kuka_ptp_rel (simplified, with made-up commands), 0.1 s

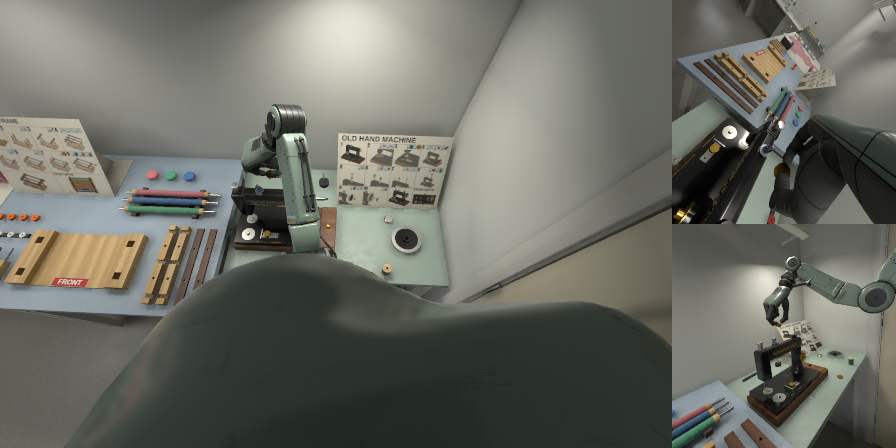R joints 11 26 100 28 -103 -65, 655 -21 316, 14 -18 -97, 47 88 -10, 9, tips 22 36 129, 24 73 131, 8 54 76, -14 52 67. Torso joints 821. Base. Camera 90 -23 982, 43 -17 -89, -36 -93 0

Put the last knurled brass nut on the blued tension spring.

PTP_REL {A1 -0.58, A2 1.38, A3 -3.70, A4 2.19, A5 -0.65, A6 -0.55}
GRIP(0.0)
